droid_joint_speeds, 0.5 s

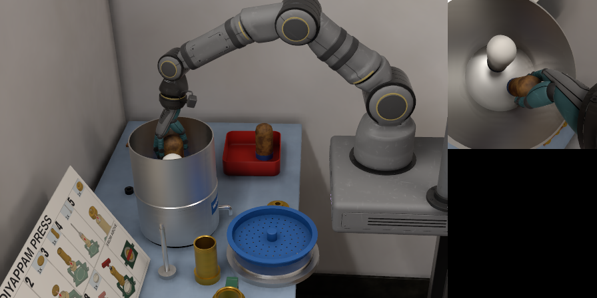R joints -3 41 -13 81 14 53 -33, 533 -40 937, -46 -15 -87, 83 27 -49, 51, tips 11 35 104, 18 99 100, 3 98 104. Torso joints 583. Base. Camera 237 1311 1780, 12 -84 -53, -99 -11 -5

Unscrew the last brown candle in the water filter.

[0.27, 0.22, 0.43, -0.41, -0.26, 0.41, -2.03, 0.56, 0.000, 0.000, 0.000, 0.000, 0.000, 0.000, 0.000, 0.000, 0.000, -0.002, 0.000, 0.000, 0.000]
